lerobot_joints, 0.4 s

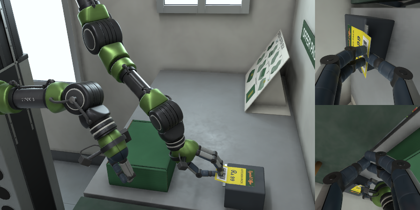R joints 2 -20 117 -19 -58 -129, 424 -240 178, 18 18 -97, -72 69 0, 0, tips 0 -4 144, 12 4 146, -12 5 146. L joints -35 26 40 -13 -52 43, 638 -64 82, 84 1 -54, -54 -1 -84, 0, tips 0 4 144, 12 -9 146, -12 -9 146. Torso joints 816. Base. Camera 677 -841 724, -23 85 -47, 97 24 -5
{"right_j1.pos": 2.4, "right_j2.pos": -20.2, "right_j3.pos": 116.7, "right_j4.pos": -19.1, "right_j5.pos": -58.1, "right_j6.pos": -128.8, "right_grip.pos": 0, "right_thumb_x.pos": 0.0, "right_thumb_y.pos": -4.2, "right_thumb_z.pos": 144.3, "right_index_x.pos": 11.5, "right_index_y.pos": 3.7, "right_index_z.pos": 146.1, "right_middle_x.pos": -11.5, "right_middle_y.pos": 4.5, "right_middle_z.pos": 145.8, "left_j1.pos": -35.2, "left_j2.pos": 26.1, "left_j3.pos": 39.6, "left_j4.pos": -12.7, "left_j5.pos": -52.0, "left_j6.pos": 42.5, "left_grip.pos": 0, "left_thumb_x.pos": 0.0, "left_thumb_y.pos": 4.4, "left_thumb_z.pos": 143.6, "left_index_x.pos": 11.5, "left_index_y.pos": -8.7, "left_index_z.pos": 146.0, "left_middle_x.pos": -11.5, "left_middle_y.pos": -8.7, "left_middle_z.pos": 146.2, "t1.pos": 815.7, "forward.pos": 0.0, "left.pos": 0.0, "turn_left.pos": 0.0}

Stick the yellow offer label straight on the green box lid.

{"right_j1.pos": 2.4, "right_j2.pos": -20.1, "right_j3.pos": 116.6, "right_j4.pos": -19.0, "right_j5.pos": -58.2, "right_j6.pos": -128.8, "right_grip.pos": 0, "right_thumb_x.pos": 0.0, "right_thumb_y.pos": -3.0, "right_thumb_z.pos": 144.2, "right_index_x.pos": 11.5, "right_index_y.pos": 1.7, "right_index_z.pos": 145.2, "right_middle_x.pos": -11.5, "right_middle_y.pos": 3.5, "right_middle_z.pos": 146.0, "left_j1.pos": -37.8, "left_j2.pos": 16.1, "left_j3.pos": 61.7, "left_j4.pos": -11.3, "left_j5.pos": -65.2, "left_j6.pos": 42.0, "left_grip.pos": 0, "left_thumb_x.pos": 0.0, "left_thumb_y.pos": -14.0, "left_thumb_z.pos": 132.8, "left_index_x.pos": 11.5, "left_index_y.pos": 8.7, "left_index_z.pos": 137.6, "left_middle_x.pos": -11.5, "left_middle_y.pos": 11.0, "left_middle_z.pos": 136.4, "t1.pos": 815.8, "forward.pos": -0.1, "left.pos": 0.0, "turn_left.pos": 0.0}
